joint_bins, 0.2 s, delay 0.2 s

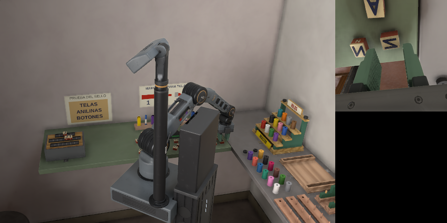R joints 110 50 79 0 52 -62, -128 -511 44, 1 1 -100, -75 -67 -1, 34. Torso joints 526. Base. Camera -564 1139 1095, 39 -79 -47, -89 -45 3

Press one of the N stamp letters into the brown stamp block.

128 132 128 128 124 126 92 128 128 128 128
